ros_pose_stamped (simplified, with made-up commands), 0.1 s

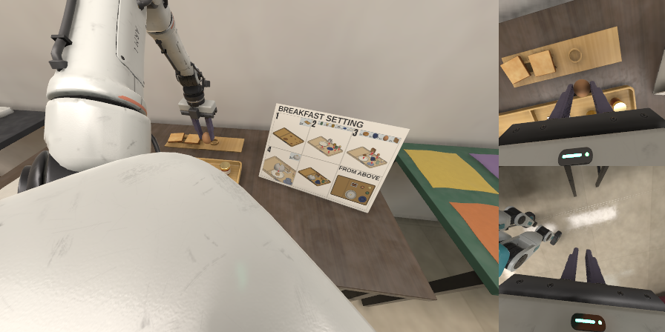R 289 -391 1009, 0 0 -100, 44 -90 0, 18. L 316 668 932, 8 7 -99, 67 -74 0, 41. Base. Head 54 46. Camera 117 66 1368, 41 57 -72, 81 -58 0
right_pose: {position: {x: 0.2889, y: -0.3911, z: 1.0090}, orientation: {x: 0.974, y: 0.228, z: -0.003, w: 0.002}}
right_gripper: {position: 0.0183}
left_pose: {position: {x: 0.3158, y: 0.6675, z: 0.9320}, orientation: {x: -0.931, y: -0.360, z: -0.051, w: 0.020}}
left_gripper: {position: 0.0414}
base: {forward: 0.0000, left: 0.0000, turn_left: 0.000}
head: {pan: 0.950, tilt: 0.801}

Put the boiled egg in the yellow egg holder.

right_pose: {position: {x: 0.2888, y: -0.3912, z: 1.0091}, orientation: {x: 0.974, y: 0.228, z: -0.002, w: 0.001}}
left_pose: {position: {x: 0.2948, y: 0.6434, z: 0.9330}, orientation: {x: -0.938, y: -0.344, z: -0.047, w: 0.016}}
left_gripper: {position: 0.0385}
